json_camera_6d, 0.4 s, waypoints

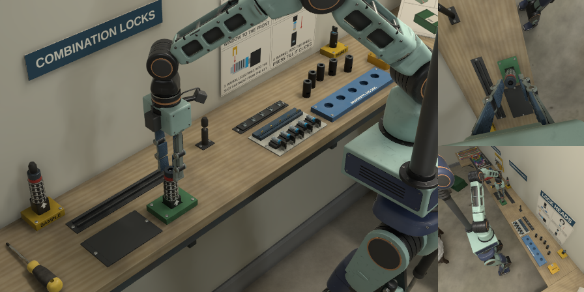R -111 47 1645, 1 80 60, 69 43 -58, 40. Base. Camera 1154, 0 -80 -60
{"arm": {"position": [-0.111, 0.047, 1.645], "rotation": [0.727, -0.417, 0.546, 0.687, 0.432, -0.584], "gripper": 0.040}, "base": [0.000, 0.000, 0.000]}

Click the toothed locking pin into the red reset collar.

{"arm": {"position": [-0.109, 0.038, 1.646], "rotation": [0.732, -0.411, 0.543, 0.681, 0.433, -0.590], "gripper": 0.039}, "base": [0.000, 0.000, 0.000]}
